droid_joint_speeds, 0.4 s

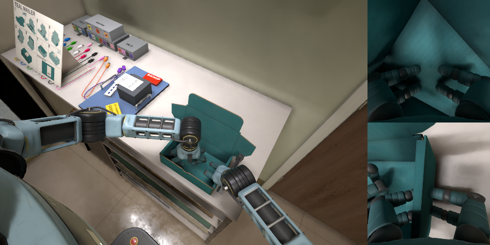R joints 68 44 -97 101 -122 49 -29, 500 -106 884, 31 28 -91, 15 -96 -24, 4, tips 19 -12 107, 19 8 106, -19 8 106, -19 -13 106. L joints 50 12 -68 76 -131 90 9, 478 31 864, 0 0 -100, 69 -72 0, 25, tips 19 22 107, 19 -20 107, -19 -20 107, -19 20 107. Torso joints 784. Base. Camera 177 -160 1591, 49 36 -80, 62 -78 3

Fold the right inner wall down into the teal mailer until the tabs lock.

[0.01, -0.33, 0.04, -0.30, 0.04, 0.06, 0.02, 1.00, 0.000, 0.000, 0.000, 0.000, 0.000, 0.000, 0.000, -0.002, -0.001, 0.000, 0.000, 0.000, 0.05, 0.14, 0.06, -0.08, 0.07, -0.05, -0.20, 0.71, 0.000, 0.007, 0.004, 0.000, -0.006, 0.002, 0.000, -0.006, 0.003, 0.000, 0.009, 0.004, 0.002, 0.000, 0.000, 0.000]
